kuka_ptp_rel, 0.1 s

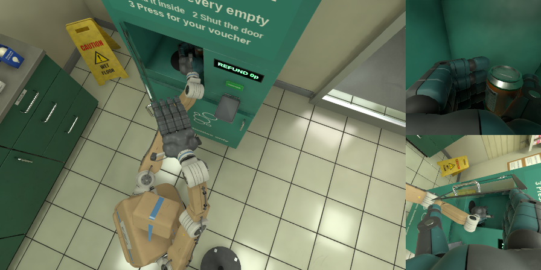R joints 166 6 30 80 -87 5, 426 335 1192, -9 92 -39, 26 40 88, 156, tips 0 -96 181, 43 93 183, 14 93 183, -14 93 183, -43 93 183. L joints 101 70 76 158 93 -63, 666 729 1044, 28 96 -8, 96 -28 0, 79, tips 0 124 160, 43 20 158, 14 20 158, -14 20 158, -43 20 158. Torso joints 7. Camera 455 3 2077, 9 25 -97, 92 -39 -2

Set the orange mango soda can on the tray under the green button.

R: SET_index({index_x 0.0, index_y 0.9, index_z 1.0})
L: PTP_REL {A1 -0.21, A2 -0.19, A3 1.44, A4 -1.23, A5 1.37, A6 -0.36}
L: GRIP(77.3)
